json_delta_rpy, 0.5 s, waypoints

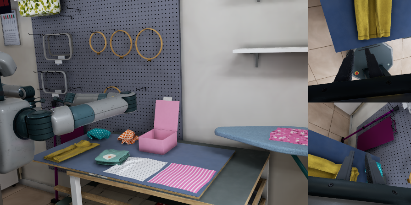R 563 108 217, 49 66 -57, 81 -9 58, 29. L 384 174 152, -1 -17 -99, -5 -98 17, 29. Base. Camera -768 -1228 657, 86 47 -20, 47 -88 -4

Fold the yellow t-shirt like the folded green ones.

{"right": {"position": {"x": -129.1, "y": -114.3, "z": -75.0}, "rotation": {"roll": -32.1, "pitch": 23.6, "yaw": -19.8}}, "left": {"position": {"x": 0.0, "y": -0.3, "z": 0.0}}}
